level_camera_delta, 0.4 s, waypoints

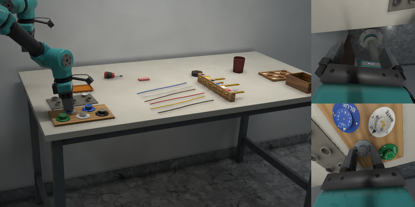R -323 632 1517, 14 99 2, 16 0 -99, 38. L -536 460 1749, 0 100 0, 13 0 -99, 94. Camera 674, 1 38 93, 100 -4 0

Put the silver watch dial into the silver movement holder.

R492457490 L500500500
